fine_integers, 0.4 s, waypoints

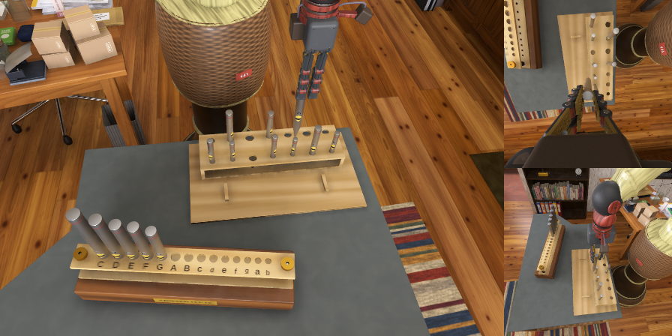R 573 -65 344, -2 2 -100, -90 44 2, 18. Camera 1012 -479 860, -49 32 -81, 52 85 2
57327,-6510,34409,-16673,26622,461,1832

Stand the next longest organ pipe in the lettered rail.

61535,-20669,32852,-17080,26358,91,45
